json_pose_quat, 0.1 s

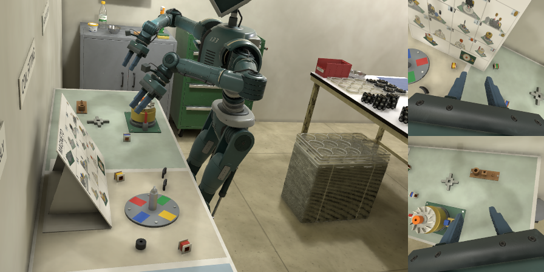R 448 -207 1062, 47 21 -86, 41 -91 0, 56. L 477 371 1086, 60 13 -79, 24 -97 2, 40. Base. Camera 665 1734 1649, -29 -86 -42, -96 25 14
{"right": {"position": [0.448, -0.207, 1.062], "rotation": [0.057, -0.942, -0.202, -0.262], "gripper": 0.056}, "left": {"position": [0.477, 0.371, 1.086], "rotation": [0.030, -0.939, -0.120, -0.322], "gripper": 0.040}, "base": [0.000, 0.000, 0.000]}

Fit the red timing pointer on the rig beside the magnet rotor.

{"right": {"position": [0.460, -0.272, 1.070], "rotation": [0.023, -0.954, -0.077, -0.288]}, "left": {"position": [0.478, 0.370, 1.086]}}
